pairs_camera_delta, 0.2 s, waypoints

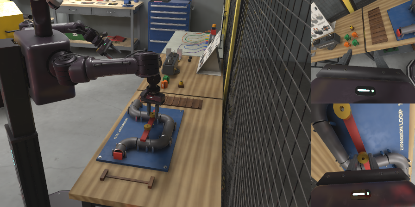R -15 55 1521, -2 89 45, -89 -23 40, 32. L -246 -300 1864, 75 57 34, -31 76 -58, 67. Base. Camera 818, 2 -89 -45

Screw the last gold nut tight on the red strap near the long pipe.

R: position x=-1 y=+2 z=+0 rotation rx=-0.7 ry=+22.8 rz=+11.5 grip=-32 | L: position x=+0 y=+0 z=+0 rotation rx=+0.0 ry=-0.1 rz=+0.1 | base forward=+0 left=+0 turn_left=+0.0
